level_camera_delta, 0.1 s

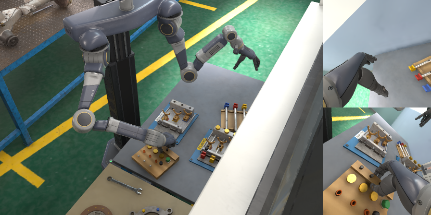R -6 1324 1021, 0 100 0, 59 0 81, 24, tips 19 27 124, 24 67 125, 5 65 125, -10 41 58, -21 40 53. L 443 1136 1423, 0 100 0, -100 0 6, 96, tips 15 12 123, 21 -106 124, 4 -106 125, -13 -107 122, -28 -104 102. Base. Camera 1358, -1 71 70, 100 2 0

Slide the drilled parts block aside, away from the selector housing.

R521500478500498500485t499534486i498482494m500484493r500501499l500500499 L500500500 B500500500
